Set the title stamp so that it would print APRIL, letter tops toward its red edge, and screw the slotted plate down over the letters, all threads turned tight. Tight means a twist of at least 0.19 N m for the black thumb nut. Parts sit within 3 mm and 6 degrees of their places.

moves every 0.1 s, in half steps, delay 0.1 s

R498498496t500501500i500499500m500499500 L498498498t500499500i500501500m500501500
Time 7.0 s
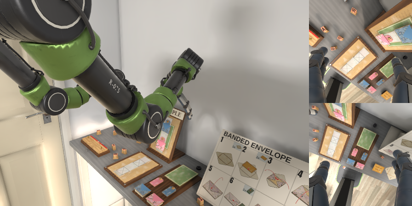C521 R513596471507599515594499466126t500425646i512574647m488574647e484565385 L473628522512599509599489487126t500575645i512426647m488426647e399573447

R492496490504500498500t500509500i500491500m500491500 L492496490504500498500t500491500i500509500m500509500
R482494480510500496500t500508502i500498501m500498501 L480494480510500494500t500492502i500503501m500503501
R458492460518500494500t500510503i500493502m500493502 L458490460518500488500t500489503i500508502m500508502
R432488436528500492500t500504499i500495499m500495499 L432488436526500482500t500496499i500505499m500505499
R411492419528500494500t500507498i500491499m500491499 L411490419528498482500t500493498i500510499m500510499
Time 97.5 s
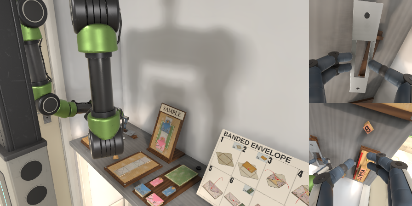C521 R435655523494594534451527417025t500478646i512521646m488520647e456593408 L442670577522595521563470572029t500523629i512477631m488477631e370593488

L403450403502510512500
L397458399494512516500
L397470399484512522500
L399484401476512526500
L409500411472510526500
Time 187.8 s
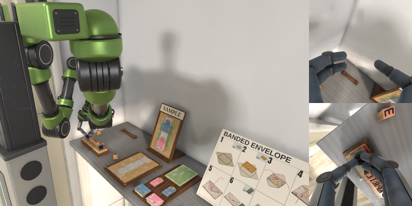C521 R397668560501600500600499503006t500486644i512509647m488509647e437611475 L431591593551556565586460467051t500534631i512467633m488467633e375632508

R496502496502638502500
R496502498502638502500
R496500498502616502500t500520490i500481490m500481490
R496498500502570502500t500511495i500491494m500491494
R498496500502510502500t500499500i500504498m500503498
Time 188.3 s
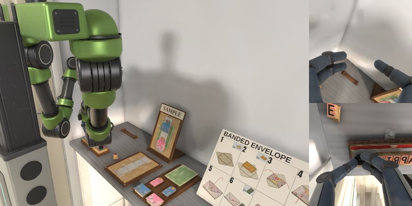C521 R397668559501600499559499419006t500486644i512509647m488510647e436619464 L430591593551556565586460467051t500534631i512467633m488467633e375632508

R498496500502446500500t500494502i500509500m500509500
R498496498502400500500t500493502i500510500m500509500
R500496498502376502500m500507501
R500496500500370502500i500503500m500503500
R500496500500368502500
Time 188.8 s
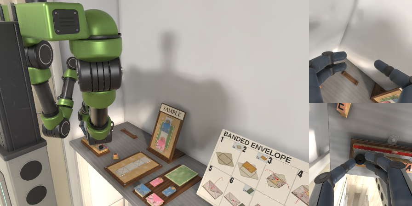C521 R397668560501600500592499460021t500480645i512519646m488519646e437614471 L430591594551556565586460467051t500534631i512467633m488467633e375632508

R500496500500368502500t500501500m500499500
R500496498498368502500t500507498i500495499m500494499
R498496498498388502500t500504500i500496500m500495500
R498496496498426502500t500504500i500496500m500496500
R500498496500464502500t500502501i500497501m500496501
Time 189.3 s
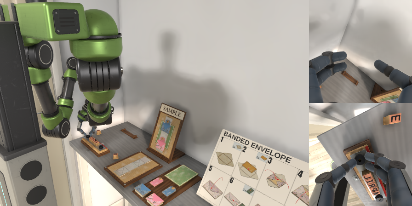C521 R397668560500600501586499551014t500484645i512516646m488515646e434599487 L430591594551556565586460467051t500534631i512467633m488467633e375632508

R500500496500486500500t500503501i500496501m500496501
R502502496t500504500i500496500m500495500
Rt500505500i500495500m500494500
Rt500506500i500494500m500493499
Ri500495500m500498499
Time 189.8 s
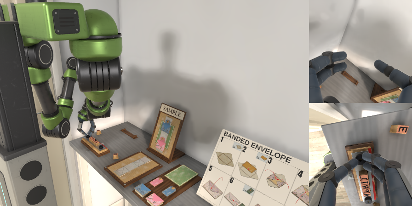C521 R397668560500600500580500560006t500488646i512511647m488511648e434597488 L431591593551556565586460467051t500534631i512467633m488467633e375632508

Rt500504498i500497498m500494497
Rt500513493i500489495m500487494
R500506496500522500500t500522487i500482490m500479490
R500504496500566500500t500526485i500479489m500476488
R500504496500606500500
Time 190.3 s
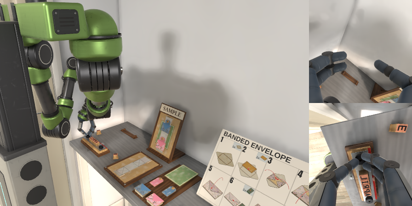C521 R397668560500600500587500549005t500488646i512510647m488511647e435600486 L431591594551556565586460467051t500534631i512467633m488467633e375632508

R500504496500628500500
R500504496500636500500
R500504496502638500500
R500504496502638502500
R500504496502638502500
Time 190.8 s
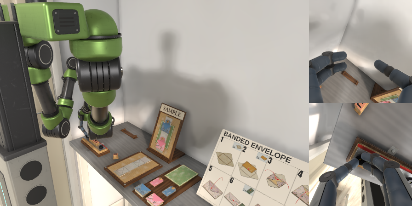C521 R397668560501600499588499453005t500488645i512510647m488511648e437616469 L430591593551556565586460467051t500534631i512467633m488467633e375632508

R500504496502616502500t500524486i500481490m500478489
R498500498502572500500t500513493i500490495m500488494
R498500498502510500500t500499498i500503498m500502498
R498500498502446500500t500493500i500508499m500507499
R500498498502400500500t500491501i500509500m500508500
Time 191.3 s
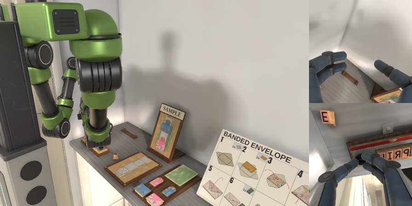C521 R397668560501600499564499423008t500487644i512512645m488513646e436618465 L431591594551556565586460467051t500534631i512467633m488467633e375632508

R500496498502378502500t500491502
R500496498500370502500i500503501m500503500
R500496500500368502500t500499500
R500496500500368502500t500502500m500499500
R500496500500368502500t500508497i500495498m500494498
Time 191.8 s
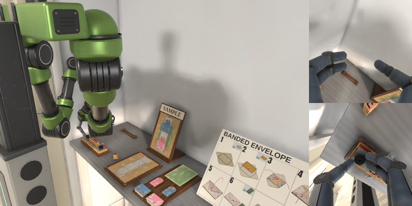C521 R397668560501600501600499509022t500479646i512519647m488519646e437609478 L431591594551556565586460467051t500534631i512467633m488467633e375632508

R498496498498386502500t500505500i500495500m500496500
R498496496498426502500t500504500m500496500
R500498494498464502500t500502501i500497501m500497501
R500500494500488500500t500504500i500495500m500496500
R502502496500496500500i500495500m500496500
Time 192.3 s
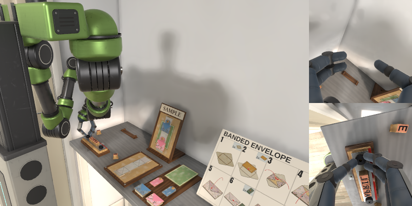C521 R397668560500600500581500559010t500486645i512513647m488513646e434597488 L430591594551556565586460467051t500534631i512467633m488467633e375632508

Rt500504500i500495500m500496500
Rt500504500i500499500m500501500
Rt500505500m500501500
Rt500505500
Rt500505500
R502504498500522498500t500506500
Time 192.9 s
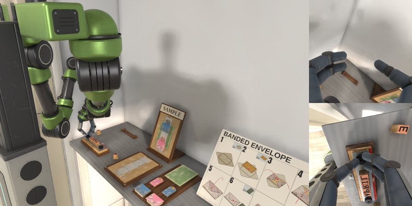C521 R397668560499600500580500560006t500489646i512512647m488513647e434597488 L430591593551556565586460467051t500534631i512467633m488467633e375632508

R502506498500566498500t500510495i500491496m500492497
R504506498502606498500t500518490i500483493m500485494
R504506498502628500500t500526484i500477489m500478490
R504506498502636500500t500526484m500479490
R502506496500638500500
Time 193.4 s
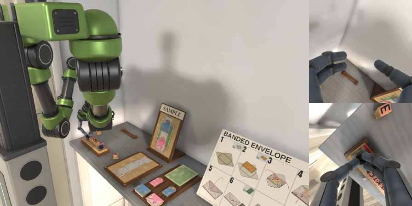C521 R397668560501600500600499493005t500489646i512511647m488512647e437611475 L431591593551556565585460467051t500534631i512467633m488467633e375632508

R500506496500638500500
R500506494502638502500
R500504494504616502500t500524486i500480490m500481491
R498502494504570502500t500513493i500490495m500490495
R498500496502510500500t500498498i500502498m500501499
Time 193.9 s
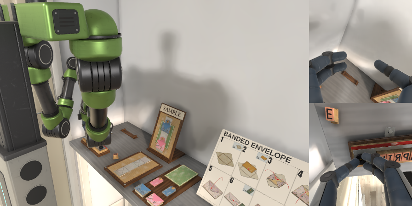C521 R397668560500600500556500417006t500489645i512511647m488512646e436619464 L431591593551556565586460467051t500534631i512467633m488467633e375632508

R498500496500446500500t500492500i500507500m500506500
R500498498500400500500t500491501i500509501m500507501
R500498498500376502500t500490502i500507501
R500496500500370502500t500493501i500503500
R500496500500368502500t500499500m500501500
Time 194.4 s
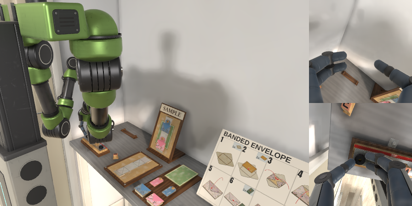C521 R397668560501600500595499470023t500478646i512519647m488518647e437614471 L431591594551556565586460467051t500534631i512467633m488467633e375632508

R500496500500368502500t500503499i500498499m500498499
R500496498500368502500t500509497i500494498m500494498
R498494498500388502500t500505500i500496500m500495500
R498494496498426502500t500503501i500497501
R498498496498464502500t500502501i500498501m500497501
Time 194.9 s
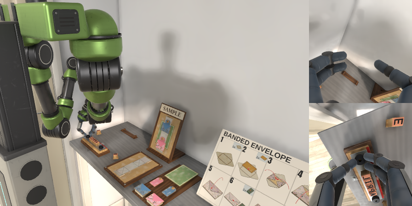C521 R397668560500600501584499555013t500484645i512515646m488514646e434599486 L430591594551556565586460467051t500534631i512467633m488467633e375632508

R500502496t500504500i500496500m500496500
R502502498500496500500t500505500i500495500m500495500
Rt500505500m500495500
Rt500505500i500496500m500494500
Rt500506500i500495500m500499499
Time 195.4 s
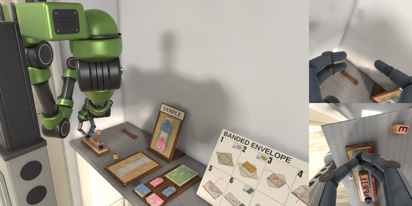C521 R397668560500600500580500560006t500488646i512511647m488511648e434596488 L431591593551556565586460467051t500534631i512467633m488467633e375632508

Rt500502499i500499499m500497498
Rt500511494i500492496m500490495
R500506496500522498500t500520489i500484492m500482492
R500504496500566498500t500526485i500479490m500477489
R500504496502606500500
R502504496502628500500
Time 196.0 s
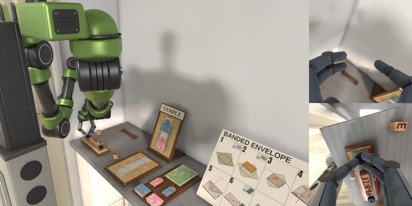C521 R397668560501600500591499541005t500488645i512510647m488511647e435604482 L431591594551556565586460467051t500534631i512467633m488467633e375632508

R502504496502636502500
R500504496500638502500
R500504496500638502500
R500504496502638500500
R498502496502616500500t500524486i500481490m500479490
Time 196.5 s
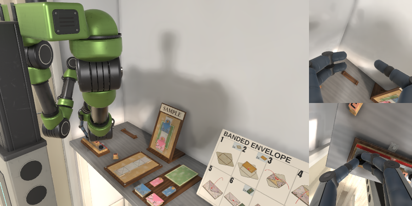C521 R397668560501600499583499444005t500488645i512510647m488511647e437617467 L431591593551556565586460467051t500534631i512467633m488467633e375632508

R498500496504570502500t500513493i500491495m500489495
R498500496502510502500t500499498i500503498m500501498
R500500496502446500500t500492501i500508500m500507500
R500498498500400500500t500491501i500509501m500508500
R500496498500378500500t500491502i500507501
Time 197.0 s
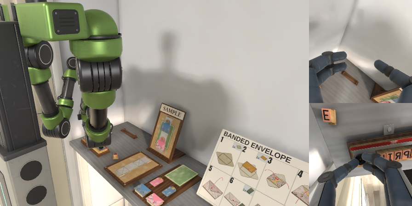C521 R397668560501600500570499429011t500486644i512514646m488514646e437618466 L431591594551556565586460467051t500534631i512467633m488467633e375632508

R498498500500370502500t500493501i500503500m500503500
R498496500500368502500t500498500
R500496500500368504500t500503499i500498500m500499500
R500496498500368502500t500509497i500494498m500495498
R498496498500388502500t500505500i500495500m500495500
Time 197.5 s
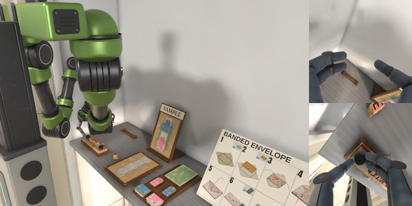C521 R397668560501600501598499519021t500480645i512518646m488519646e436605481 L430591594551556565586460467051t500534631i512467633m488467633e375632508

R498494496498426502500t500503501
R500498496498462502500t500502501i500497501m500497501
Rt500504500i500496500m500496500
R500502498t500505500i500495500m500495500
Rt500505500i500495500m500495500
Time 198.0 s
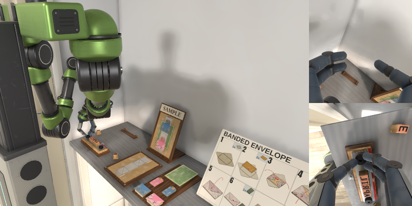C521 R397668560500600500580500560009t500486645i512512646m488512646e434597488 L430591593551556565586460467051t500534631i512467633m488467633e375632508

Rt500505500i500501500m500500501
Rt500506500m500500499
Ri500500499m500500499
R502504498t500504498i500497499m500495498
R504504498502522498500t500513493i500489496m500487495
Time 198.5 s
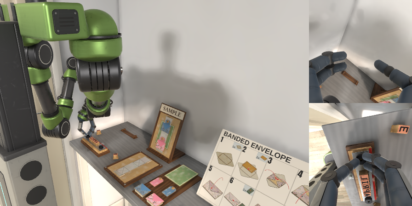C521 R396668560499600500580501560006t500490646i512512647m488513647e434596488 L430591593551556565586460467051t500534631i512467633m488467633e375632508

R504506498502566498500t500521487i500481492m500480491
R502504498502606498500t500526484i500479490m500477489
R502504496500628500500
R502504496500636502500
R500504496500638502500
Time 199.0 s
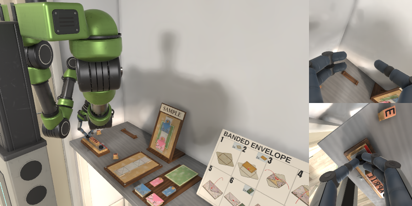C521 R397668560501600500600499503005t500489645i512511647m488512647e437611475 L430591593551556565585460467051t500534631i512467633m488467633e375632508

R500504496502638500500
R500504494502638500500
R498502496502616502500t500524486i500481491m500480490
R498500496502570502500t500513493i500490495m500489495
R498500496502510500500t500498499i500502499m500501499
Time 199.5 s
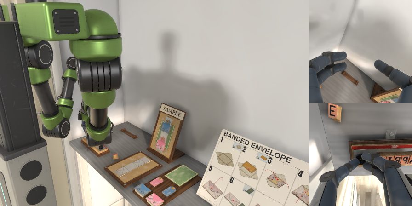C521 R397668560500600499559499420005t500489645i512511647m488512647e436619464 L430591593551556565585460467051t500534631i512467633m488467633e375632508

R498500496502446500500t500492500i500507500m500507500
R500498498502400500500t500491501i500509501m500508500
R500498498500378502500t500490501i500507501
R500496500500370502500t500493501i500503500m500502500
R500496500500368502500t500499500
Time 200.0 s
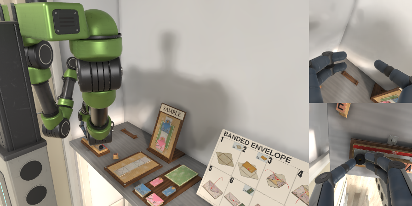C521 R397668559501600500592499460022t500479645i512519647m488519646e437614471 L431591593551556565586460467051t500534631i512467633m488467633e375632508

R500496500500368502500t500502500i500498500m500499500
R498496500500368502500t500510497i500493498m500494498
R498494498500388502500t500505500i500495500m500495500
R498494496498426502500t500504500i500496500
R500498496498462502500t500502501i500497501m500497501
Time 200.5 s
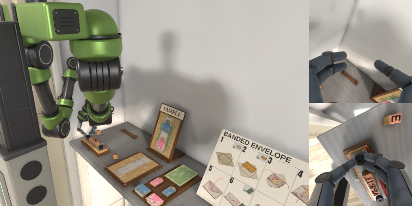C521 R397668560500600501586499551013t500485644i512514646m488515646e434599486 L430591594551556565586460467051t500534631i512467633m488467633e375632508

R500500496t500503501i500496501m500496501
R502502496500496500500t500504500i500496500m500495500
R502502496t500504500i500495500m500495500
Rt500505500i500494500m500494500
Rt500505500i500499500m500498499
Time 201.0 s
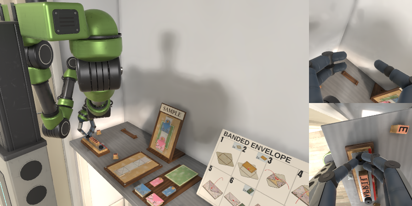C521 R397668560500600500580500560006t500488646i512510647m488511648e434597488 L431591593551556565586460467051t500534631i512467633m488467633e375632508

Rt500501500i500497499m500497499
Rt500510495i500490495m500490495
R500504496500522498500t500519490i500483492m500482492
R500504496500566498500t500526484i500477488m500476488
R500504496500606500500t500526485
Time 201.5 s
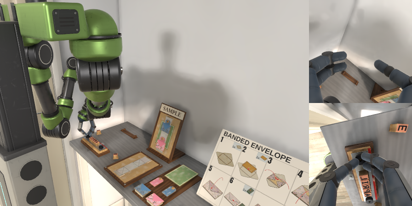C521 R397668560501600500588500548005t500488646i512510647m488511648e434600486 L431591594551556565586460467051t500534631i512467633m488467633e375632508

R502504496502628500500
R500504496502636502500
R500504496502638502500
R500504496500638502500
R500504496500638502500
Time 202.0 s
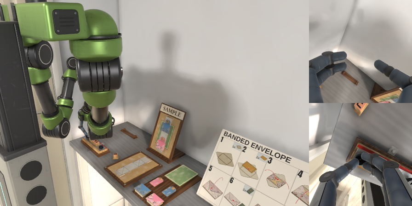C521 R397668560501600500588499453005t500488645i512510647m488511648e437616469 L431591593551556565586460467051t500534631i512467633m488467633e375632508

R498502496502616502500t500524487i500480490m500479490
R498500496504570500500t500513493i500490494m500489494
R498500496502510500500t500499499i500503498m500502498
R498500496500446500500t500492500i500508499m500507499
R500498496500400500500t500491501i500509500m500508500
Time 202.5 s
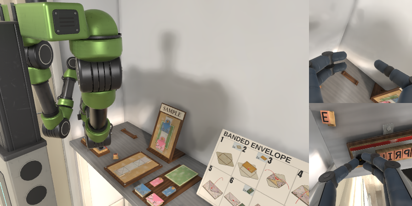C521 R397668560501600500564499423008t500487644i512512646m488513646e436618465 L431591594551556565586460467051t500534631i512467633m488467633e375632508

R500498498502376502500t500490502
R500498500502370502500t500493501i500503500m500503500
R498496502500368502500t500499500
R498494500500368502500t500503499i500499500m500498500
R498494500498368502500t500509497i500495498m500494498
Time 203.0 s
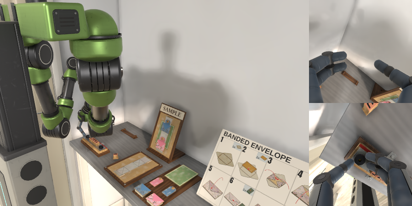C521 R397668560501600501600499510022t500479646i512519646m488519647e437609478 L431591594551556565586460467051t500534631i512467633m488467633e375632508

R500496498498388502500t500505500i500496500m500495500
R500496496498426502500t500503501i500496501m500496501
R500498494500464502500t500502501m500497501
R500500496500486500500t500504500i500496500m500495500
R500502496t500505500i500494500m500494500
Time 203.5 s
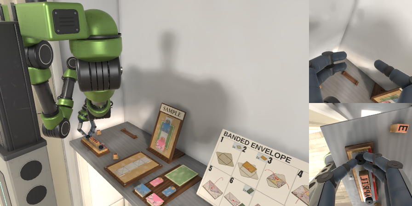C521 R397668560500600500581500559010t500486645i512514647m488512647e434597488 L430591594551556565586460467051t500534631i512467633m488467633e375632508

Rt500505500m500495500
Rt500505500i500495500m500499500
Rt500506500i500500499
Rt500504498i500496498m500495498
Rt500513494i500488495m500487495
R502504498500518500500t500521488i500480491m500479490
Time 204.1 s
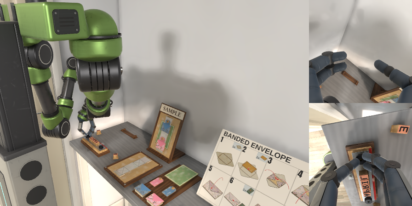C521 R397668560500600500580500560005t500489646i512511647m488512648e433596488 L430591593551556565586460467051t500534631i512467633m488467633e375632508

R502504498500552500500t500525485i500477489m500476488
R502504498500582500500
R502504496502600500500
R500504496502606500500t500526485
R500504496500608500500
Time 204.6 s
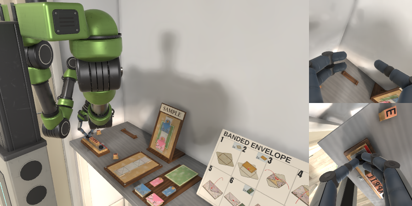C521 R397668560500600500600500509005t500489645i512511647m488511648e437609478 L430591593551556565585460467051t500534631i512467633m488467633e375632508

R500504496500608500500
R500504496500608500500
R500504496502598502500
R500504496502576502500
R500504498502558500500
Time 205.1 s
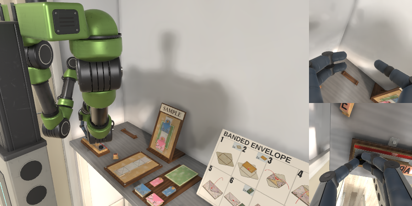C521 R397668560500600500579500439005t500489645i512511647m488511648e437617467 L430591593551556565586460467051t500534631i512467633m488467633e375632508

R500504498502546500500
R500504498502542500500
R500504498502542500500
R500502498500534500500t500524487i500480490m500479490
R500500498t500513493i500490495m500489494
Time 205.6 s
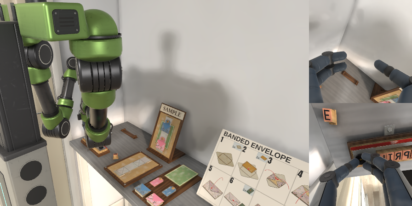C521 R397668560501600500556500417005t500489645i512511647m488511648e436619464 L431591593551556565586460467051t500534631i512467633m488467633e375632508

R500498498500486502500t500498498i500502498m500502498
R500498496500440500500t500492500i500508499m500507499
R500498496500400500500t500491501i500509500m500508500
R500496498502378502500i500507501
R500498500502370502500t500496501i500502501m500503500
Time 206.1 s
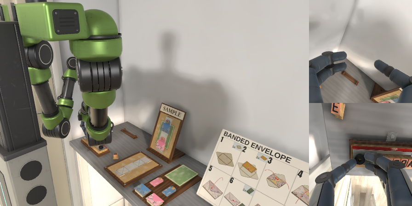C521 R397668559501600500587499451020t500481645i512518646m488518647e437616468 L431591593551556565586460467051t500534631i512467633m488467633e375632508

R500496502500368502500t500499500
R500496500500368502500t500501500i500499500m500499500
R498496500498368502500t500507498i500496499m500495499
R498496496498386502500t500505500i500494500m500495500
R498494496498424502500t500504500
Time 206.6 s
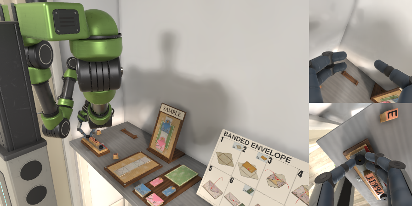C521 R397668560501600501589499545014t500484645i512516646m488516646e435601485 L430591594551556565586460467051t500534631i512467633m488467633e375632508

R500498496500462502500t500497501i500495500m500496501
R502500496i500495500m500496500
R502502496i500495500m500495500
Ri500495500m500494500
Ri500499500m500495500
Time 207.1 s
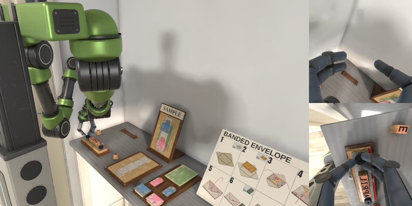C521 R397668560500600501580500560012t500481646i512510647m488510647e434597488 L431591593551556565586460467051t500534631i512467633m488467633e375632508

Rm500494500
Rt500507497i500494497m500494497
Rt500517493i500487494m500487493
R498502494500508500500t500524488i500480490m500481489
R496500494500526500500t500522489i500480490m500480490
R496500494500542500500
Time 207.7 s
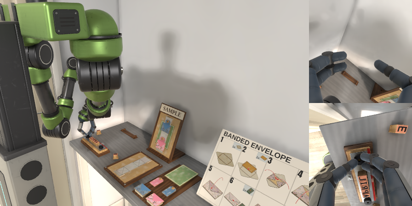C521 R397668560500600501582500557006t500486644i512509646m488509647e434598487 L431591594551556565586460467051t500534631i512467633m488467633e375632508

R496500494500552500500
R498502496500554502500m500480489
R496502496500556502500
R496502496500556502500
R496502496500556502500
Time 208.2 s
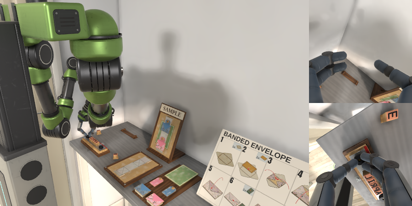C521 R397668560501600501597499523006t500486644i512509647m488509647e437607479 L431591593551556565586460467051t500534631i512467633m488467633e375632508

R496502496500556502500
R496502496500556502500
R496502498500554502500
R496502498500554502500
R496502498500556500500
